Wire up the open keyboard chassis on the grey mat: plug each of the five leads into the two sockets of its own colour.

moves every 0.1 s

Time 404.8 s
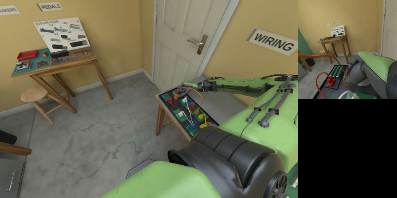C552 R551630364434569470455496589002t514536625i517560626m507545562r490543555e607556301 E471552

Rt504525490i504474489
Rt504527489i501473488
Rt508519493i496480492
Rt510513496i499487495
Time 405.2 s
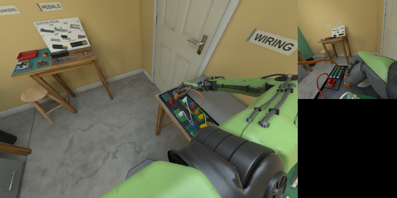C552 R551629364434568470454495589002t512536624i515560626m507545562r490543555e607556301 E471552

Ri502487496
hold
Rt501514496
hold
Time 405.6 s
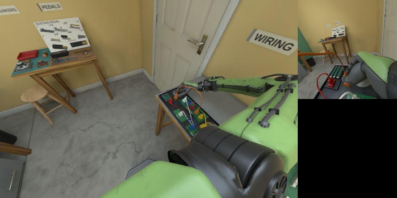C552 R551629364434568470454495589003t518535625i515561626m507545562r490543555e607556301 E471552

hold
hold
Rt499514495
hold
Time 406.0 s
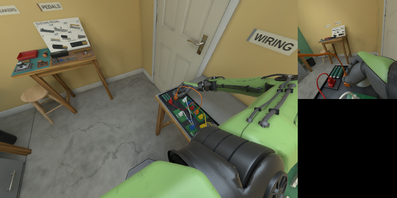C552 R551629364434568470454495589003t516536625i515561626m507545562r490543555e607556301 E471552

hold
R499500500501498500500
R499500499502498500500
R500501500502500499500
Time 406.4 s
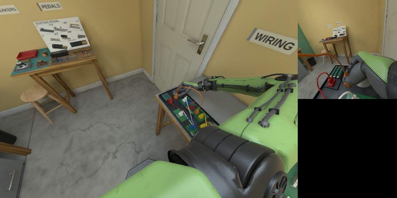C552 R551628364434569470453494588003t515536625i515561626m507545562r490543555e607556301 E471552

R500502499
R499502500
R499501500
R501501500
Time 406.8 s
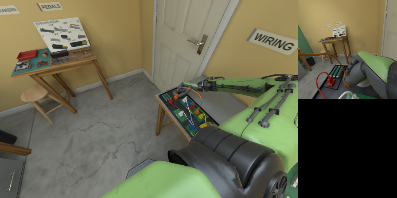C552 R551629364434570470453493588003t515536625i515561626m507545562r490543555e607556301 E471552

R502501499
R501501498t501516495i503483494
R499501498t501518494i503480493
R498501498t502521492i504478491
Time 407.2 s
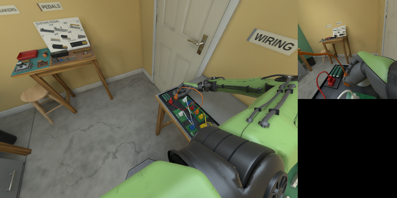C552 R551629364434569470453493588002t515536625i515561626m507545562r490543555e607556301 E471552

R498501499t502523491i504476490
R500501500t503526489i505474489
Rt503527489i502473488
Rt503527488
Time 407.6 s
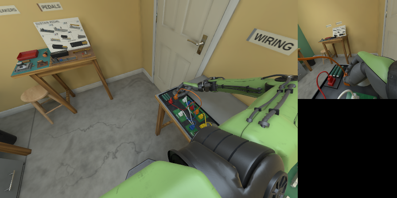C552 R551629364434569470453493588002t514536625i515560626m507545562r490543555e607556301 E471552

hold
R500502500
hold
hold
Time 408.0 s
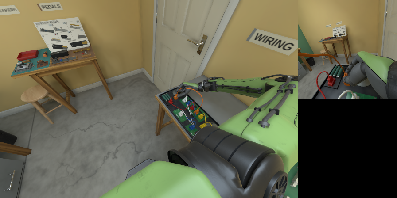C552 R551629364434570471453493588002t514536624i515560626m507545562r490543555e607556301 E471552

hold
hold
hold
R500500500
R500499500
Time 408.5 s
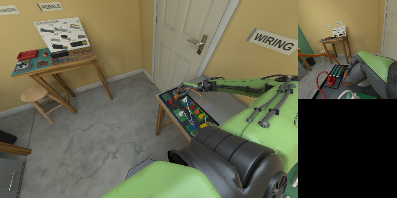C552 R551629364434569470453493588002t514536624i515560626m507545562r490543555e607556301 E471552

R500498500500499500500
R500496500500499501500t504524491i504477491
Rt504516495i503484495
Rt505519493i503482493
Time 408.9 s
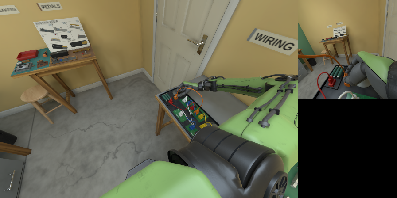C552 R551628364434569470452493588002t514536625i515561626m507545562r490543555e607556301 E471552

Rt504514496i502486496
hold
Rt502514495
hold
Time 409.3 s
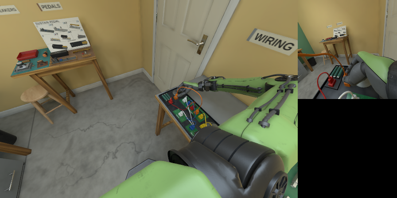C552 R551628364434569470452493588003t516536625i515561627m507545562r490543555e607556301 E471552

hold
R499500500500501500500
R499501500501502501500t500513496i502485495
R500502500
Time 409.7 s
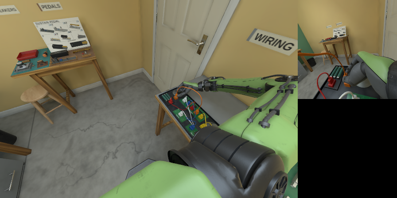C552 R551629364433568471454492588003t516536624i515561627m507545562r490543555e608557301 E471552

R500503500
R499503500500501500500
R499502501500501499500
R501501500t501517494i503483494
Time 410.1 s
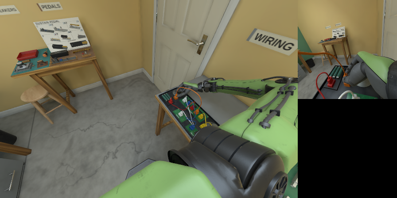C552 R551629364433569472455492589003t516535625i515561626m507545562r490543555e608557300 E471552

R502501499t501519493i503481493
R501501498500500500500t501522492i504479492
R500501498500499501500t501524491i504476490
R499501498t502526489i505474488
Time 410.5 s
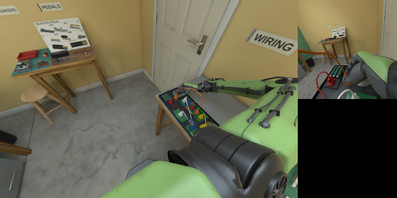C552 R551630363433569472454492589002t515536625i521560627m507545562r490543555e608558300 E471552

R498501500500500500500t501519493i498480492
R498500501t507515495i495484494
R500502501500501499500t510518494i501483493
R501503501t509523492i503481493
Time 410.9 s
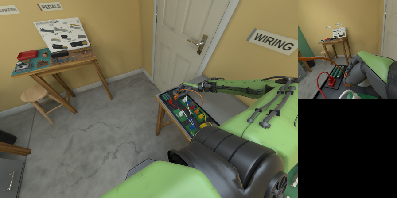C552 R551629364433569472454492589003t513535625i516560626m507545562r490543555e608558301 E471552

Rt506526490i503478491
R501502499t506528489i504476490
Rt505528488i505475489
hold
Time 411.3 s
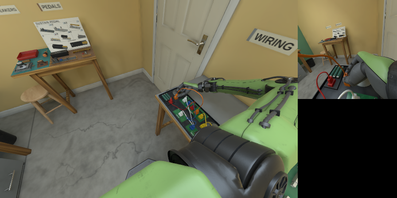C552 R551629364433569472454492589002t515535625i515560626m507545562r490543555e608558300 E471552

hold
R500501500
R499499500500500500500
R499498500
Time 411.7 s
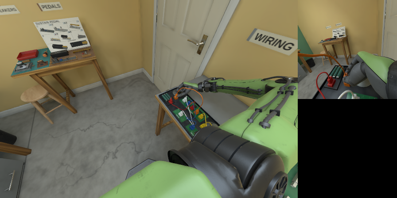C552 R551629364433568472454492588002t515535625i515560626m507545562r490543555e608557300 E471552

R500497500499499500500
Rt504520493i504481493
Rt503513496i502487496
Rt502514496
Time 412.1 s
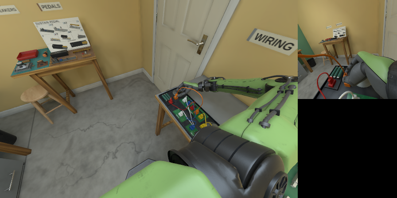C552 R551628364433568470453492588003t516535625i517560626m507545562r490543555e608557301 E471552

hold
Rt502515495
hold
hold
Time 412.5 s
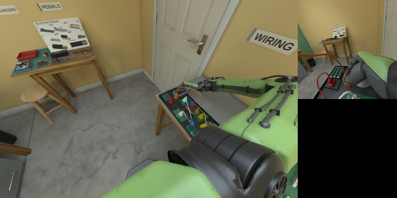C552 R551628364433568470453493588003t516535625i515561626m507545562r490543555e607557301 E471552

R500499500
hold
hold
hold
R500501500t500514495
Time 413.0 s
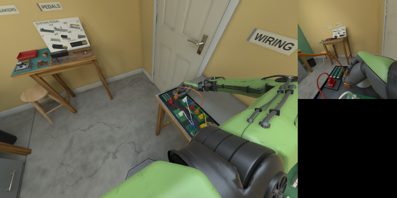C552 R551628364433568470453492588003t516535625i515561626m507545562r490543555e607557301 E471552

R501502499500501500500
R501503499
R500503499500501499500
R499503500500501499500
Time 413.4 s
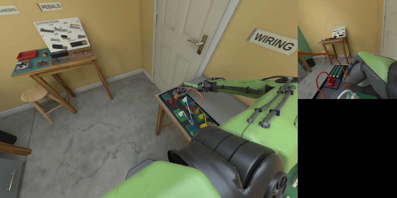C552 R551629364433569471454493589003t515535625i515561626m507545562r490543555e608557300 E471552

hold
Rt501515495i502485495
R501502500t501518494i503482494
R502502499t502520493i504480493
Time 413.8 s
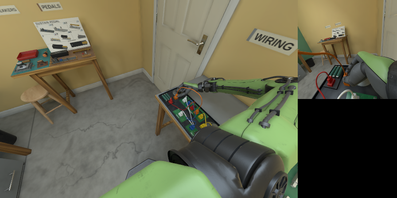C552 R551630364433569472455493589002t516536625i515561626m507545562r490543555e608557300 E471552

R501502498t502523491i504477491
R499501498t502525490i504475489
R498501499t502527489i504472488
hold
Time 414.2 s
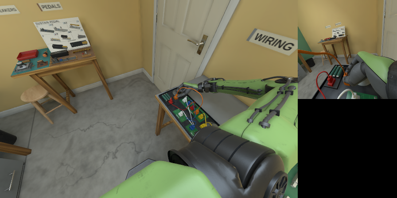C552 R551630364433569471455493589002t515536625i516560626m507545562r490543555e608557300 E471552

R500501500t503526489i505473488
hold
R500501500
hold
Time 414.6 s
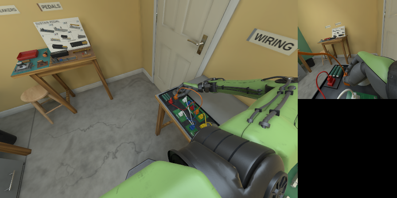C552 R551630364433569471455493589002t516536624i516560626m507545562r490543555e608557300 E471552

hold
hold
R500502501501501500500
R500502501501501499500
R500502501
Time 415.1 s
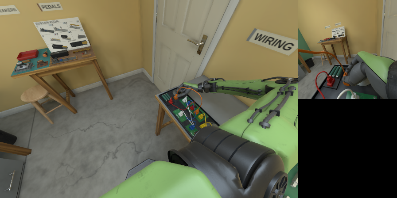C552 R551630364433569472455492589002t516536625i516560626m507545562r490543555e608558300 E471552

hold
hold
R499503499
R500503499500501500500
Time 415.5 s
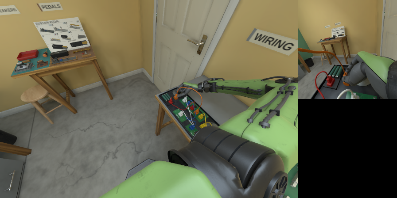C552 R551630364433569473455492589002t517536625i516560626m507545562r490543555e608558300 E471552

R501503499
R502504500t500526489
R501504500501501499500
R500504500
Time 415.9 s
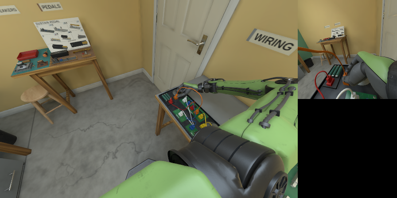C552 R551631364433570473456492589002t517536624i516560626m507545562r490543555e608558300 E471552

R499504500
R500504500
R501504499
hold
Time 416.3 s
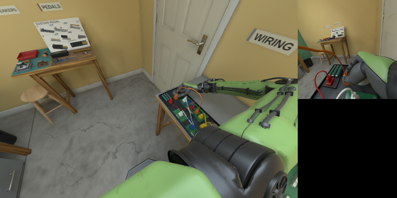C552 R551631364433570474456492589002t517536624i516560626m507545562r490543555e608558300 E471552

hold
hold
hold
R500504500500501499500
hold
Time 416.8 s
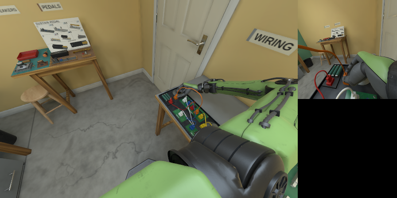C552 R551631364433570474456492590002t517536624i516560626m507545562r490543555e608558300 E471552

R500504500
R501505499
R502505499
R502505500
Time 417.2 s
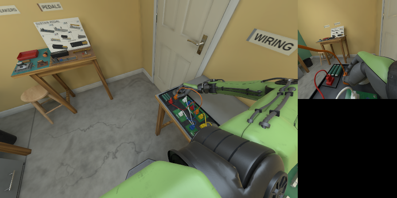C552 R551632364434570474456492590002t517536624i516561626m507545562r490543555e608558300 E471552

R502505501501502499500
R501506501t499526489
R500506501
hold
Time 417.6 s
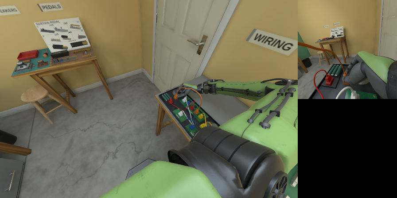C552 R551632365434571476457491590002t517536624i516560626m507545562r490543555e608559300 E471552

R501506500
hold
hold
R501504500
hold
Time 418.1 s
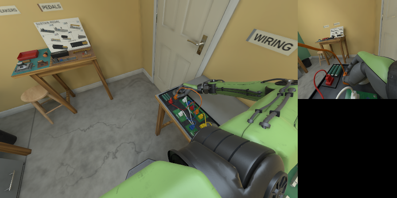C552 R551632365434571476458491590002t517536624i516560626m507545562r490543555e608559300 E471552

R500503501
Rt498520493i503479492
R500503501t499507498i501493498
Rt500499500i500501500
R500502501500500500500t500498500i499502500
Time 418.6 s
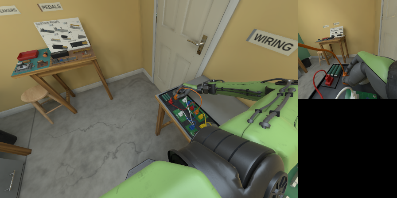C552 R551633364434571476458491590005t518533625i517561626m507545562r490543555e608559299 E471552

Rt499498500i499503500
Rt499497500i499504500
R499500500t498495499i499505499m500499505r500498504
Ri499503499m500499504r500497506
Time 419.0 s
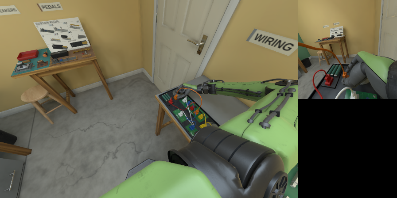C552 R551633364434571476458491590011t516529625i516566626m507544565r490542558e608559299 E471552

Rm500499507r500497507
Rt499499500i500499500m500500504r500499503
Ri500499500r500500504
Rm500500502r500500504
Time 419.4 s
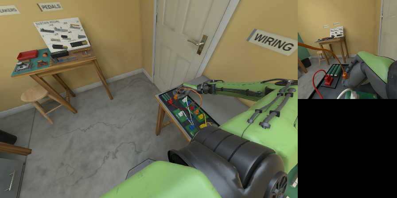C552 R551633364434571476458491590013t515527624i515566625m507544570r490540564e608559299 E471552

Rm500500502r500500505
Rm500500502r500501505
Rm500500502
Rm500500502
Rm500500502
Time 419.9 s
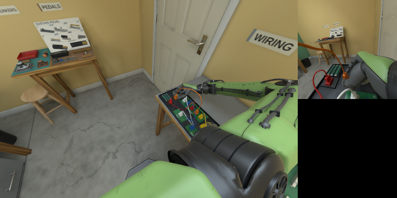C552 R551633364434571476458491590013t515527624i515566625m507543573r490540569e608559299 E471552

R500500500
R502498501499499501500r500501500
R504495502r500500499
R505492502499498501500r500500498
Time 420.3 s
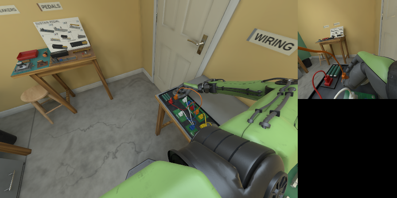C552 R552631365433570475457492590013t515527624i515566625m507543574r490541569e608559299 E471552

R506490502499498501500r500499497
R509487503498497502500
R511485505498497502500
R508489503
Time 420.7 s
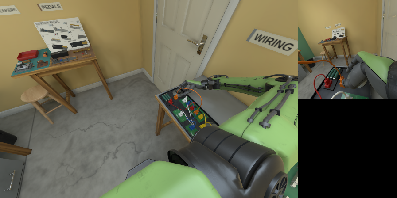C552 R556626366433568471454493588013t515527624i515566625m507543574r490540566e607556301 E471552

R502496501499499501500
hold
hold
R509489505498498500500t500496500i500504500
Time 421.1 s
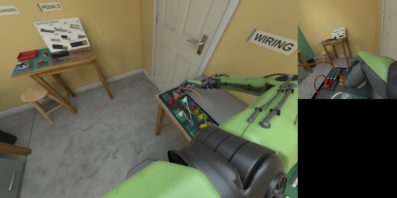C552 R556625366433567470453493588013t515527624i515566625m507543574r490540566e607556301 E471552

R520478509496497500500t500487500i500513500
R534476505496497501500t500487500i500513500
R545480497497497502500
R552485490499498502500
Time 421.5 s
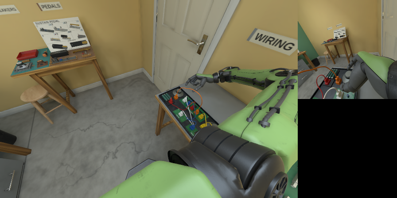C552 R572615368433565463450496586032t515514624i515580625m507543574r490540566e606553303 E471552

R552488487501499502500
R547491486
R541492487502501500500
R532494489502501499500
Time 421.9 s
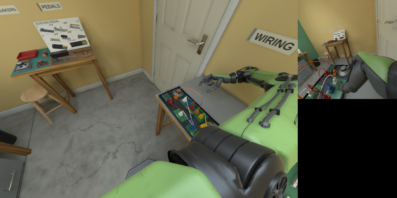C552 R592611363432565466450494586033t515514624i515580625m507543574r490540566e607556301 E471552

R524495491502501499500
R513497494
hold
hold
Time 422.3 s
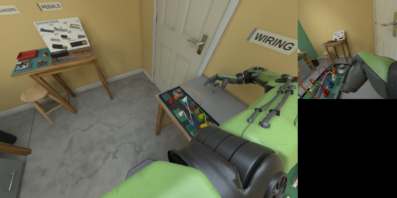C552 R597610361432566467451493587033t515514624i515580625m507543574r490540566e608557301 E471552

hold
hold
hold
hold
